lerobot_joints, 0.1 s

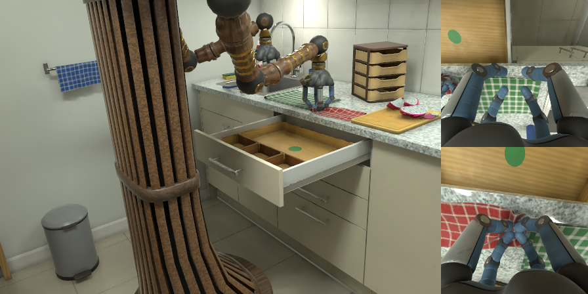R joints -52 44 48 75 -32 -105 -49, 718 50 922, 0 0 -100, 61 79 0, 9, tips 0 -16 172, 12 0 170, 0 13 170, -12 -1 170. L joints 57 51 -73 109 55 -114 -8, 637 315 1028, 0 0 -100, -71 71 0, 50, tips 0 35 179, 35 0 179, 0 -35 179, -34 0 179. Torso joints 454. Base. Camera -528 -1169 1413, 47 81 -35, 84 -53 -8
{"right_j1.pos": -51.7, "right_j2.pos": 44.0, "right_j3.pos": 47.9, "right_j4.pos": 75.4, "right_j5.pos": -32.3, "right_j6.pos": -105.3, "right_j7.pos": -48.6, "right_grip.pos": 5, "right_thumb_x.pos": 0.0, "right_thumb_y.pos": -15.7, "right_thumb_z.pos": 171.9, "right_index_x.pos": 12.4, "right_index_y.pos": -0.1, "right_index_z.pos": 170.0, "right_middle_x.pos": 0.4, "right_middle_y.pos": 13.2, "right_middle_z.pos": 170.5, "right_ring_x.pos": -11.6, "right_ring_y.pos": -0.6, "right_ring_z.pos": 170.0, "left_j1.pos": 57.2, "left_j2.pos": 51.5, "left_j3.pos": -72.8, "left_j4.pos": 108.5, "left_j5.pos": 55.3, "left_j6.pos": -114.5, "left_j7.pos": -7.6, "left_grip.pos": 25, "left_thumb_x.pos": 0.0, "left_thumb_y.pos": 34.5, "left_thumb_z.pos": 179.2, "left_index_x.pos": 34.6, "left_index_y.pos": 0.2, "left_index_z.pos": 179.0, "left_middle_x.pos": 0.1, "left_middle_y.pos": -34.6, "left_middle_z.pos": 179.0, "left_ring_x.pos": -34.3, "left_ring_y.pos": 0.1, "left_ring_z.pos": 178.8, "t1.pos": 454.1, "forward.pos": 0.0, "left.pos": 0.0, "turn_left.pos": 0.0}

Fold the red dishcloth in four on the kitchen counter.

{"right_j1.pos": -51.6, "right_j2.pos": 43.8, "right_j3.pos": 48.0, "right_j4.pos": 75.2, "right_j5.pos": -32.1, "right_j6.pos": -105.0, "right_j7.pos": -48.7, "right_grip.pos": 0, "right_thumb_x.pos": 0.0, "right_thumb_y.pos": 0.0, "right_thumb_z.pos": 161.8, "right_index_x.pos": -10.6, "right_index_y.pos": -0.2, "right_index_z.pos": 153.8, "right_middle_x.pos": 0.3, "right_middle_y.pos": -9.7, "right_middle_z.pos": 155.0, "right_ring_x.pos": 10.2, "right_ring_y.pos": 0.2, "right_ring_z.pos": 153.9, "left_j1.pos": 57.1, "left_j2.pos": 51.5, "left_j3.pos": -72.7, "left_j4.pos": 108.5, "left_j5.pos": 55.3, "left_j6.pos": -114.5, "left_j7.pos": -7.5, "left_grip.pos": 25, "left_thumb_x.pos": 0.0, "left_thumb_y.pos": 34.6, "left_thumb_z.pos": 179.2, "left_index_x.pos": 34.7, "left_index_y.pos": 0.2, "left_index_z.pos": 178.9, "left_middle_x.pos": 0.1, "left_middle_y.pos": -34.7, "left_middle_z.pos": 179.0, "left_ring_x.pos": -34.4, "left_ring_y.pos": 0.1, "left_ring_z.pos": 178.7, "t1.pos": 453.6, "forward.pos": 0.0, "left.pos": -0.1, "turn_left.pos": 0.0}
